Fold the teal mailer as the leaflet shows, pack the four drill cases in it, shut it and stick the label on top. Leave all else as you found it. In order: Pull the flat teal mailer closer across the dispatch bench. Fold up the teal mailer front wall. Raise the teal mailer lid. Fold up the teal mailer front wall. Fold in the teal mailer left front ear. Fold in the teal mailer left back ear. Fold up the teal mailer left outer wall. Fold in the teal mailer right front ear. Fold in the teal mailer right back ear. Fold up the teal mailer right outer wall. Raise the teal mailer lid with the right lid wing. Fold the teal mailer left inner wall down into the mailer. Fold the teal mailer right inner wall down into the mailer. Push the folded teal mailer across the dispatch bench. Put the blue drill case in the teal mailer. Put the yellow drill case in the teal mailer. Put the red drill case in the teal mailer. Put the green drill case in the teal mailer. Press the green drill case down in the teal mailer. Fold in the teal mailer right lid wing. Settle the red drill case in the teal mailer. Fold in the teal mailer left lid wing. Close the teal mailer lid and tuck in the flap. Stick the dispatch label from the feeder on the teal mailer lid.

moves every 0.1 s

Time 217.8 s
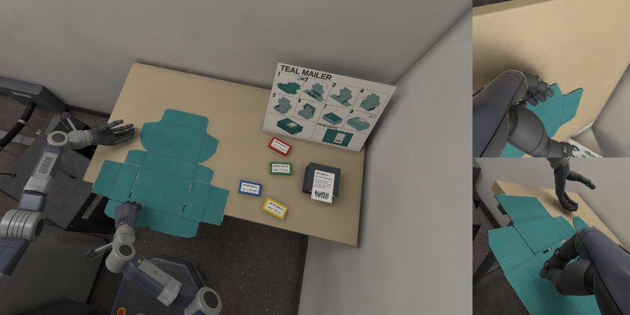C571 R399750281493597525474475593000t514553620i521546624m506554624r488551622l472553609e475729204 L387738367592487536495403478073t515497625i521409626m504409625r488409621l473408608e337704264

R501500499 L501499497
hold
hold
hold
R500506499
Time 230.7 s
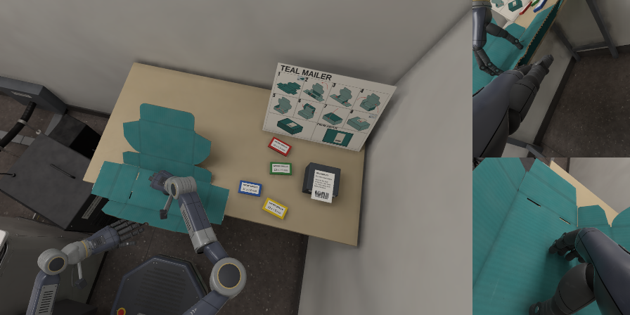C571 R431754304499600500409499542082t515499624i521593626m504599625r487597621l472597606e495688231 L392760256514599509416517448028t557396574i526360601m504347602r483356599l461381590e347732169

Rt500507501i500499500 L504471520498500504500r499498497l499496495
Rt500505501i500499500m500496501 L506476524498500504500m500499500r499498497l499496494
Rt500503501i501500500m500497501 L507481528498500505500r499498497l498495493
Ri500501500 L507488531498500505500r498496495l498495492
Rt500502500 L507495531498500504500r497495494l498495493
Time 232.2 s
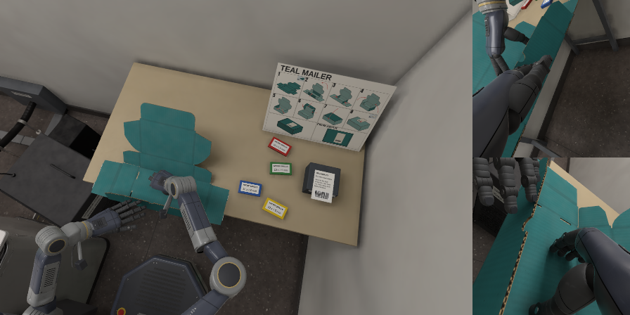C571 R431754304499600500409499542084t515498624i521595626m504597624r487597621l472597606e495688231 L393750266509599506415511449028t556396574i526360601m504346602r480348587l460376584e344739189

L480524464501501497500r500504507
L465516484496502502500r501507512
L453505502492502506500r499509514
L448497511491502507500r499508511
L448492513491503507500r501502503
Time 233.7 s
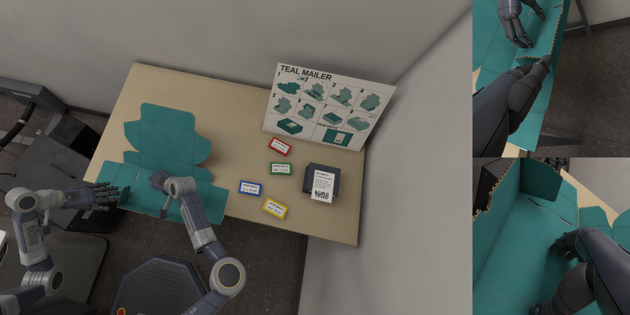C571 R430754304499600500409499542084t515497624i521595626m503597624r487597621l472597606e495688231 L367745285495599490408492462027t556396574i526360601m504348603r483355598l460377585e341736224

L531507489499508503500i502496495
L520506484500503502500i502496495
L509503490i503496495
Li502497495m500500501
Li502497495
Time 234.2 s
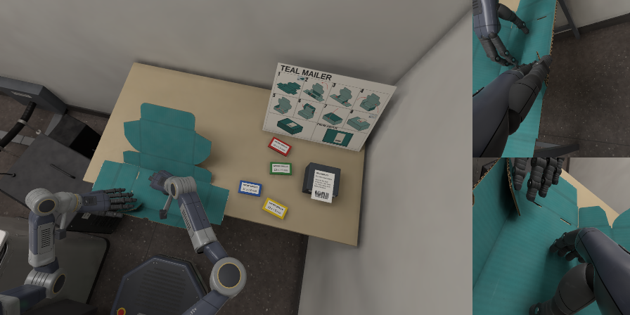C571 R431754304499600501409499542084t515498624i521595626m503597624r487597621l472597606e495688231 L379747282490599490405488471029t556396574i526358599m504346601r483355597l460377585e342737223

Li502497495
Li502497494
Li502497494
L500501499i502498494
Li502497493
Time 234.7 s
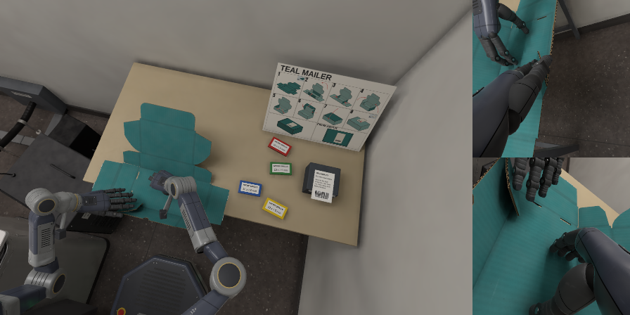C571 R431754304499600500409499542084t515498624i521595626m504597624r487597621l472597606e495688231 L379748281490599490405488471030t556396574i527355596m504347602r483355597l460377585e342737222

Li501498494
Li501500497
Li500499499
L499499501
L485495508501497498500
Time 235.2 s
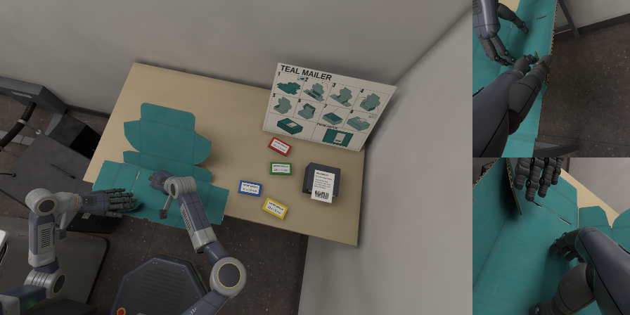C571 R431754304499600500409499542084t515498624i521595626m503597624r487597621l472597606e495688231 L378747282490599490405488472031t556396574i527353590m504347602r483355597l460377585e342737222

L469491517501493496500i500500501
L461494518501491495500i500502503
L462501516502491495500i500502504
L474507526502495494500i499502504
L488511541503500492500i499502504
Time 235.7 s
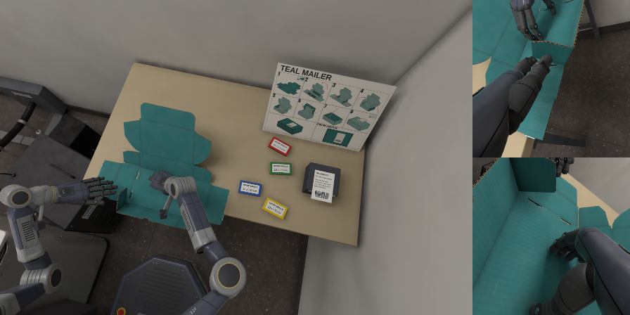C571 R431754304499600501409499542084t515498624i521595626m503597624r487597621l472597606e495688231 L361747292502600492409498459030t556396574i527355594m504347602r483355597l460377585e339736225

L494512550504503492500e489487528
L495512551504503492500
L495512550504502491500
L496512549504502491500
L497511548504502492500
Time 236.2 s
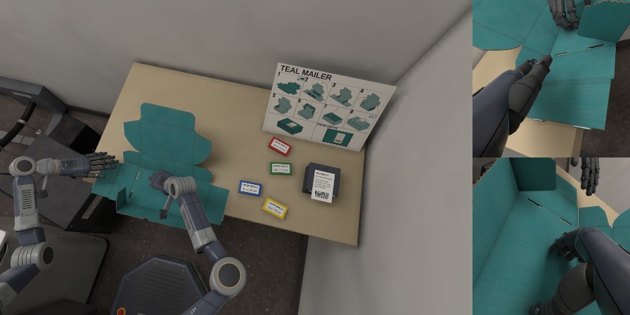C571 R430754304499600500409499542084t515498624i521595626m504597624r487597621l472597606e495688231 L359754320519598497408516464030t556396574i526356597m504347602r483355597l460377585e334726243

L500510547504502493500
L508509543503501496500
L518508538
L522504522
L521498498501500502500
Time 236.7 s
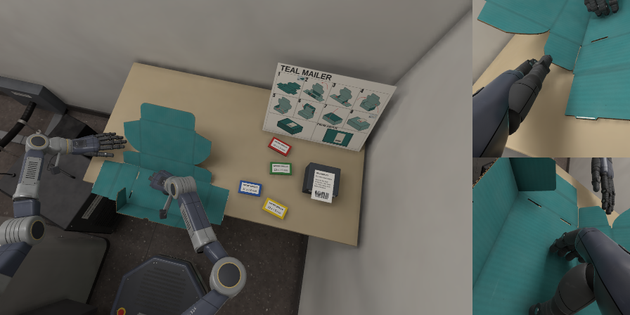C571 R430754304499600500409499542084t515497624i521595626m504597624r487597621l472597606e495688231 L364758341526597499409524466030t556396574i526356597m504347602r483355597l460377585e335709261

L511491479500500505500
L497485469498500507500
L492481466497500508500
L497481465497500509500i502501501
L507483465496501510500
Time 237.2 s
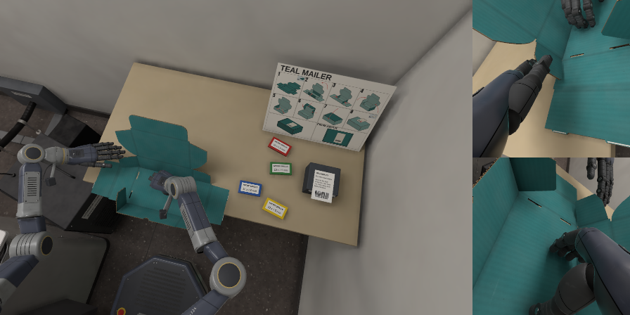C571 R430754304499600501409499542084t515497624i521595626m503597624r487597621l472597606e495688231 L364750326513599497407511465030t556396574i525356596m504347602r483355597l460377585e336722248

L517485466496501510500i503501501
L525488469497501511500
L532493473497501511500i503501501
L537498481500500512500
L539504490505500513500i502500500
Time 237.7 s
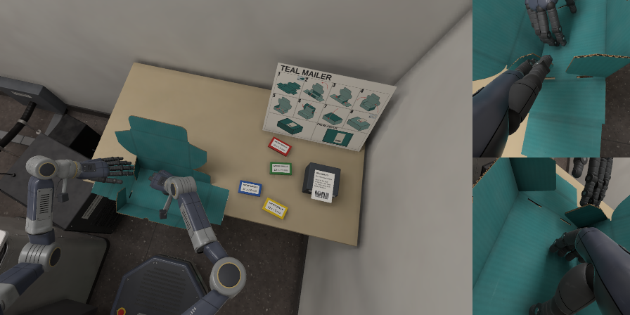C571 R430754304499600500409499542084t515497624i521595626m503597624r487597621l472597606e495688231 L378745310491599493407490464029t556396574i528358598m504347603r483355597l460377585e341727243

L536509500508500511500i500499499m501499498
L529512508508500507500i499499499
L519511509505500504500
Li499500500m501500500
L501501501
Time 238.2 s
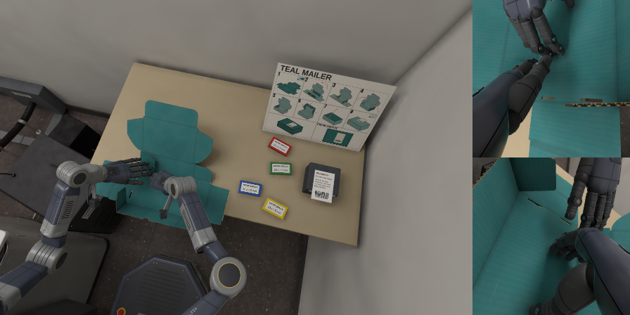C571 R431754304499600500409499542084t515498624i521595626m504597624r487597621l472597606e495688231 L390750312479598503409481463030t556396574i527357597m505346601r483355597l460377585e346727243

hold
hold
hold
Lm499500500e505501498
Le510502497
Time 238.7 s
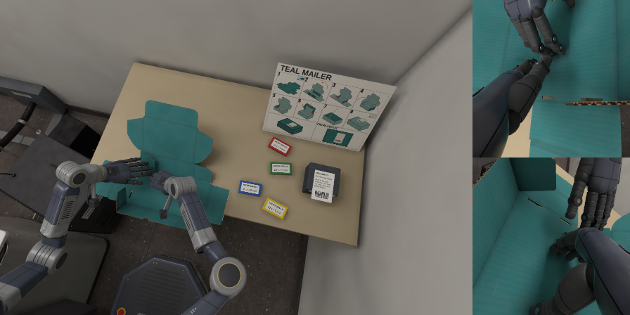C571 R431754304499600500409499542084t515498624i521595626m504597624r487597621l472597606e495688231 L390750313479598503409482463030t556396574i527357597m505346601r483355597l460377585e347728242

L498498499500500499500m499500501
L484491495495500496500
L469484494490500492500
L459486503491500488500
L453493512495500487500m500499498
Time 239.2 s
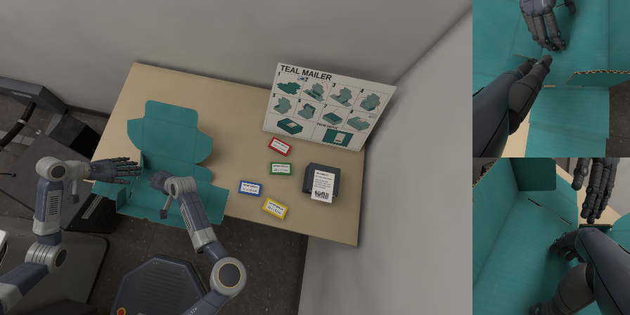C571 R431754304499600500409499542084t515498624i521595626m503597624r487597621l472597606e495688231 L379745312491599494407489464030t556396574i527357597m504346602r483355597l460377585e344727243

L451500510498500490500
L451504502500500494500
L453506489501499496500m500499498
L458507477502497497500m500498497
L477508465504492497500
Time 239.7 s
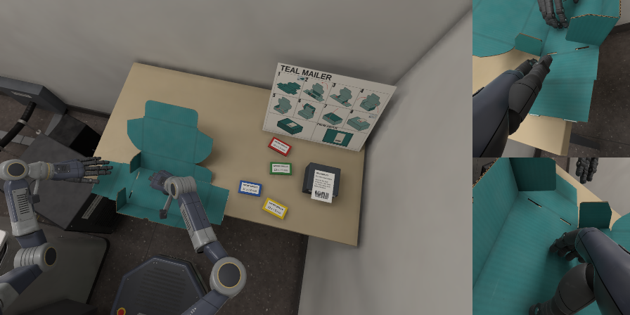C571 R430754304499600500409499542084t515497624i521595626m504597624r487597621l472597606e495688231 L353747309505600494407502462028t556396574i527357597m504349605r483355597l460377585e336729239

L498510455506487496500m500497497
L509510451506484495500
L512509451506484495500m500497496
L513510451506484495500m500498497
L513510452506484495500m500500499
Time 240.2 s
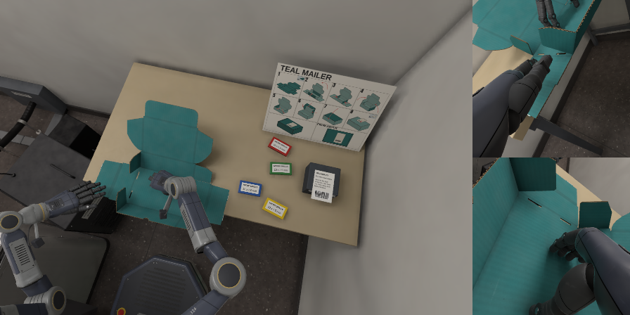C571 R430754304499600500409499542084t515497624i521595626m503597624r487597621l472597606e495688231 L356752283513599510423517439030t556396574i527357597m504346601r483355597l460377585e345740200

L512511453506485495500m500501501
L511512456505486495500
L509524468503490497500e507472435
L508540483502495498500e496479459
L506548497501498499500
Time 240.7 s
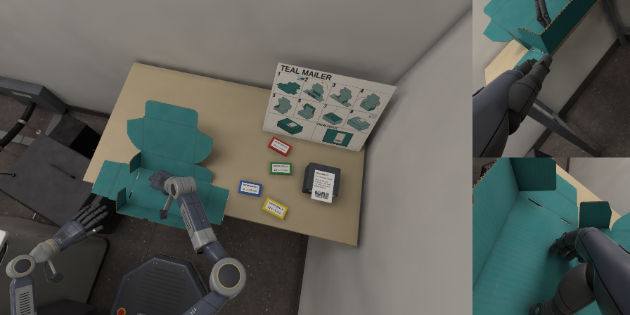C571 R431754304499600501409499542084t515498624i521595626m503598625r487597621l472597606e494688231 L362763264517596521439528425029t556396574i527357597m504347602r483355597l460377585e351728162

L505547508
L507532522
L509512534
L505492530500501501500
L500478518500502501500
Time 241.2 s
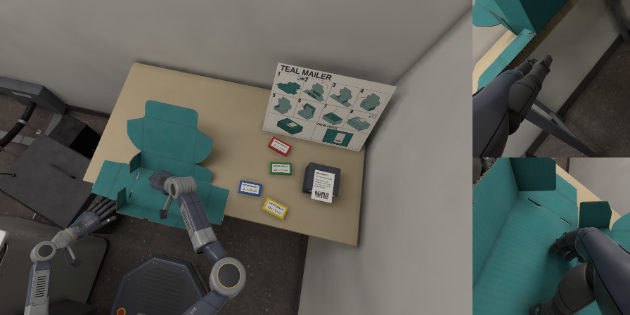C571 R430754304499600500409499542084t515497624i521595626m504597624r487597621l472597606e495688231 L365776277517596521439527425029t556396574i527357597m504347602r483355597l460377585e348734172

L495474511500508500500
L491476510500515500500
L491478512500518499500
L493480513500518499500m499498497
L497482512500518500500m499497497
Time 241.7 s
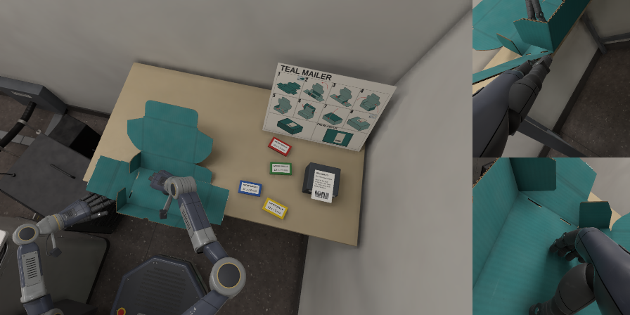C571 R430754304499600500409499542084t515497624i521595626m504597624r487597621l472597606e495688231 L362765282521596517424527441028t556396574i527358599m505348604r483355597l460377585e347739191

L500483512500518500500i499497497m499498497
L504484512500518499500m500500499
L507485512500518499500i500496495
L515487508500515499500i500496495m501500500
L522489503500510499500i500495494
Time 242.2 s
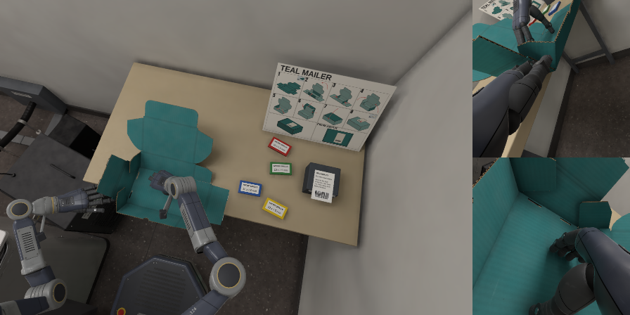C571 R430754304499600500409499542084t515497624i521595626m504597624r487597621l472597606e495688231 L364756288526596508408527472028t556396574i527359600m504347602r483355597l460377585e344739212

L513494501
L498499501i500496495
L488506497500494500500i500496495
L483512492500486500500
L484514486500482500500i501498498
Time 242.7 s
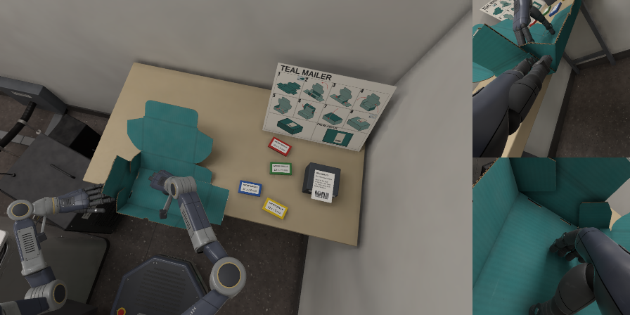C571 R430754304499600500409499542084t515497624i521595626m504597624r487597621l472597606e495688231 L363757287526596510410527466031t556396574i526354593m505347602r483355597l460377585e344739208

L486513481500483500500i501498498
L481509473501487500500i501501501
L473503464501492500500i500503504
L473490463500496501500i500503504
L478477467i500502503
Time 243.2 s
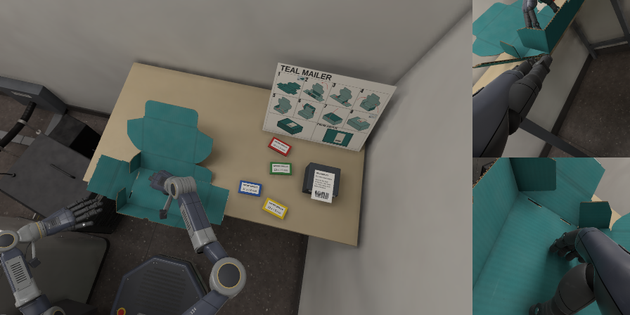C571 R430754304499600501409499542084t515497624i521595626m503597624r487597621l472597606e495688231 L351759272523596516420528448030t556396574i527355595m505347602r483355597l460377585e349738188

L487481479499500500500
L496493492499500500500
hold
Li500500499
hold
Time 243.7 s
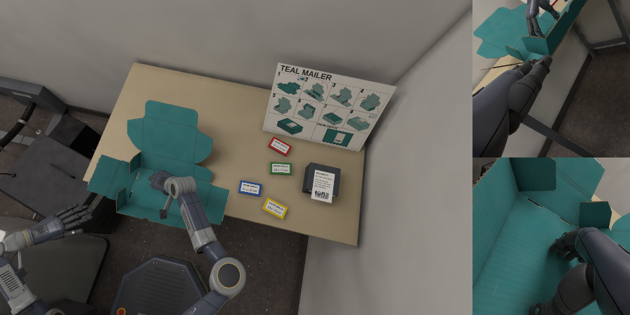C571 R431754304499600500409499542084t515497624i521595626m504597624r487597621l472597606e495688231 L347754266523596515420527447029t556396574i527357597m505347602r483355597l460377585e350738188

Li500500499
Lt501501501i500501501
Lt515514509i498507509m500504505r500501502l500501501
Lt522542526i497515516m499516514r501509509l502503503
Lt505570542i495530523m499532519r503517515l505508509
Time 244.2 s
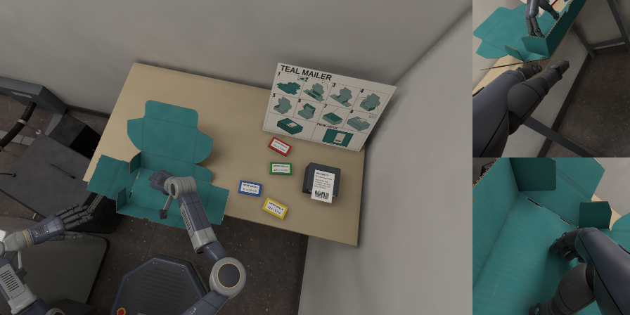C571 R430754304499600500409499542084t515497624i521595626m504597624r487597621l472597606e495688231 L347754266523596515420527447039t571412585i525364605m505353609r483358600l460378586e350738188

Lt465586540i496530518m499536516r504531520l509515514
Lt445574523i497520511m500525509r503523513l509514513
Lt456546505m500515503r502518508l506510508
Lt479522497l503504503
Lt490508497m500503500l501502501
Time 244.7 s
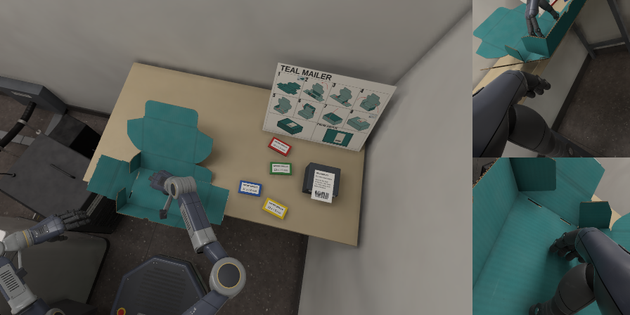C571 R430754304499600500409499542084t515497624i521595626m504597624r487597621l472597606e495688231 L347754266523596515420527447096t521511624i521394624m504393625r487392621l471395602e350738188

Lt493502499
Lr500501500l501500500
hold
hold
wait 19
R503487495e506488500 L515485509503502498500t500499500i500502500m500502500r500501500l500501501
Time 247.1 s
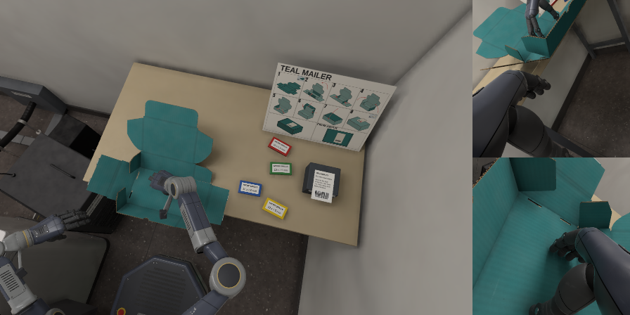C571 R430754304499600500409499542084t515497624i521595626m504597624r487597621l472597606e495688231 L347754266523596515420527447096t515512623i521394624m504393625r487393621l472396602e350738188

R504464492l501498501e512475499 L531471519506505496500t500498501i500503501m500503500r500503500l500502501
R506450489500502500500e517471493 L536467522506506496500
R510452481500503500500t500498500i500502500m500501500r500501500l501500501e520473487 L535467521506507496500t500497501i500502501m500503500r500503500l500502501
R518465469499505500500t500497500r500502500l500502500 L536468521506509496500
R525478460498508500500t500496500i500503500m500503500r500503500l500504498 L537470522505510496500t500497501i500502501m500501501r500502500
